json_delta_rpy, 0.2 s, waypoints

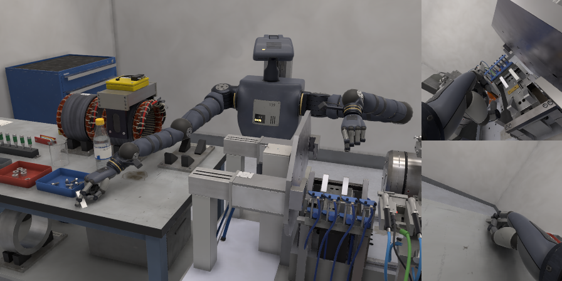R 852 -432 -15, 41 -8 -91, 79 -46 40, 0, tips 33 78 95, 28 110 121, 5 40 63, -10 37 59, -22 38 55. L 545 368 168, 38 12 -92, -92 2 -39, 13, tips 18 -27 106, 17 -67 108, 6 -43 74, -10 -40 66, -22 -40 59. Camera 1824 358 668, -88 -32 -36, -34 94 0

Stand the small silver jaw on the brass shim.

{"right": {"position": {"x": -0.1, "y": -0.3, "z": -0.7}, "thumb": {"thumb_x": 0.1, "thumb_y": 0.8, "thumb_z": 0.4}, "index": {"index_x": -0.2, "index_y": -0.6, "index_z": 0.5}, "middle": {"middle_x": 0.0, "middle_y": 0.0, "middle_z": -0.1}, "ring": {"ring_x": 0.0, "ring_y": 0.1, "ring_z": -0.1}, "little": {"little_x": 0.9, "little_y": 0.2, "little_z": -0.3}}, "left": {"position": {"x": 0.1, "y": -0.2, "z": 0.0}, "thumb": {"thumb_x": -0.1, "thumb_y": 0.1, "thumb_z": 0.1}, "index": {"index_x": -0.2, "index_y": 0.1, "index_z": -0.1}, "middle": {"middle_x": 0.0, "middle_y": -0.1, "middle_z": 0.2}, "ring": {"ring_x": 0.0, "ring_y": -0.4, "ring_z": -0.5}, "little": {"little_x": 0.2, "little_y": 0.0, "little_z": 0.1}}}
